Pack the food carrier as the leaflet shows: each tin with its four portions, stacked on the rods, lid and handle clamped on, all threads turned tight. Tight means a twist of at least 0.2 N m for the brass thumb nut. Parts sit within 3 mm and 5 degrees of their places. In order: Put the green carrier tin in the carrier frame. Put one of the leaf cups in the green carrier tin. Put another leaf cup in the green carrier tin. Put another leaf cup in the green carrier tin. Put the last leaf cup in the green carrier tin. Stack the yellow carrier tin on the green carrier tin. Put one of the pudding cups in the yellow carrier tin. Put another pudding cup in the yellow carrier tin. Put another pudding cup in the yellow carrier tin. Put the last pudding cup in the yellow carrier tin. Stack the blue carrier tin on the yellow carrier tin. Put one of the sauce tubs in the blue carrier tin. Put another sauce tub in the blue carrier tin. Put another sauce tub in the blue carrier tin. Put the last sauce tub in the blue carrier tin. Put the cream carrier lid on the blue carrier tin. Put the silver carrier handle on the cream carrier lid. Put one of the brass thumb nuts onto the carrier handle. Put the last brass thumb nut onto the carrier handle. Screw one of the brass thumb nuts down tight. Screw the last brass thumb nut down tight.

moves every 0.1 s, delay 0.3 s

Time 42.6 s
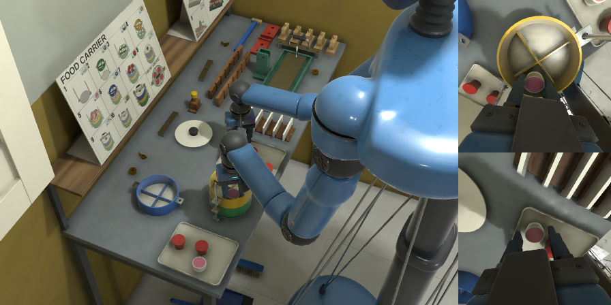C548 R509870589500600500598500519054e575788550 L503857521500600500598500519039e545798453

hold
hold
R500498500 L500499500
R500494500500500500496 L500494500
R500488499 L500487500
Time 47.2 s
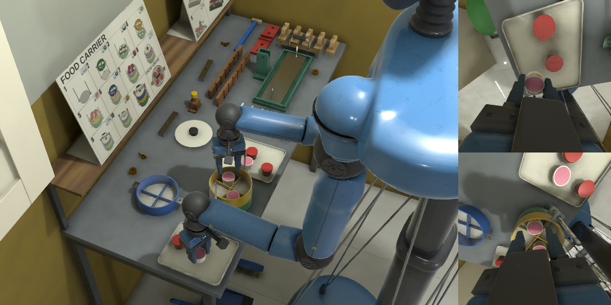C548 R500847540500600500598500520045e579793531 L479860471499600500573501568039e552800438

R497500524501468500500 L502485551500478500500
R500503524501466500500 L502485552500477500500
R504505521500466500500 L503485552501477500500
R507507518500467500500 L503485551501477500500
R511510515500466500500 L504485549501477500500
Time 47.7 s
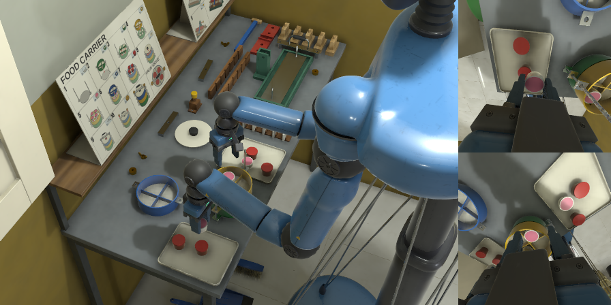C548 R498845549500600500579500561054e577792534 L480852494499600499545501589039e543798446

R515514513500466500500 L509487542501479500500
R517516511500466500500 L516490534501480500500
R518515510501466500500 L523495522500483500500
R519515509501467500500 L526498512500486500500
R518516508500467500500 L519503504501491499500
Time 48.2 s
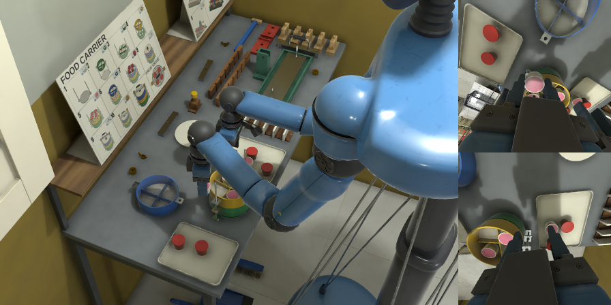C548 R503850559500600499525501597054e580793537 L482845521500600499503501600039e534794461

R517515508500468500500 L510506501501496499500
R513513507500474500500 L504505501
R510511505500481500500
R506509504500489500500
R503508502
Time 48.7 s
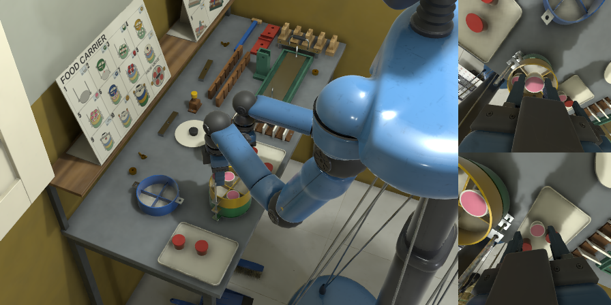C548 R513859565500600499462501593054e587795537 L492845528500600500481500598039e537794463

R501504500501499500500 L500499499
hold
R500500499
hold
hold
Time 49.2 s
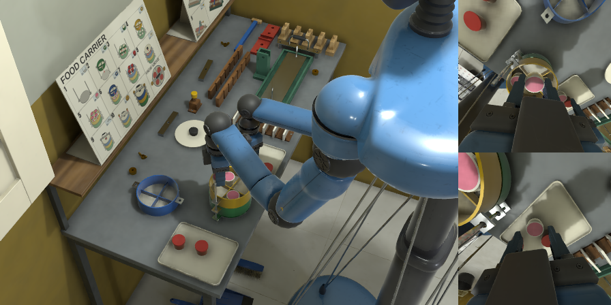C548 R516864567500600499445501584054e589796537 L492845529500600500481500598039e537794463

hold
R500504500 L500506500
R500508500 L500513500
R500509500499500500500 L500520500
R499509500 L500525500
R500509500 L500521500
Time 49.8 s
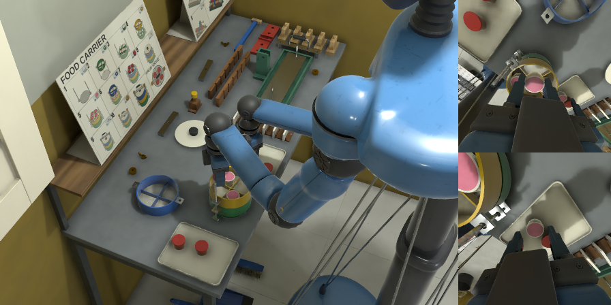C548 R515865566500600500445500583054e589796537 L492846528500600500481500598039e537794463

R500508500500500500482 L500513500500500500510
R500505500 L500506500500500500506
hold
hold
hold
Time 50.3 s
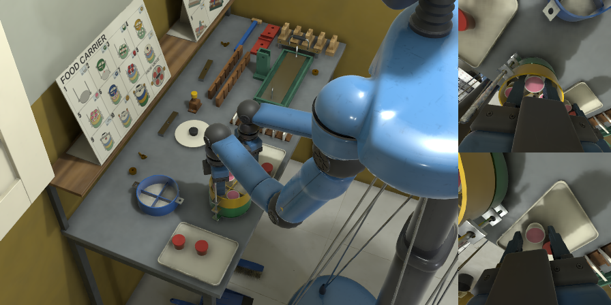C548 R515870566500600499445501583054e588796537 L492857528501600500481501598039e537794463

hold
R500499500
R500494500500500500496 L500494500
R500487500 L500488500
R499478499 L500480499
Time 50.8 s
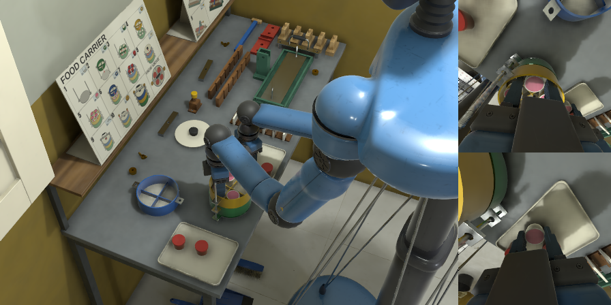C548 R515871566500600499445501583039e588796537 L492858528500600500481500598045e537794463

R496470498500501500500 L498474499500500501473
R488468493500504500500 L492480498499502502500
R479470488500507500500 L484490496499505503500
R472470484500509500500 L472500494499509505500
R469471479500510500500 L462508492500512506500
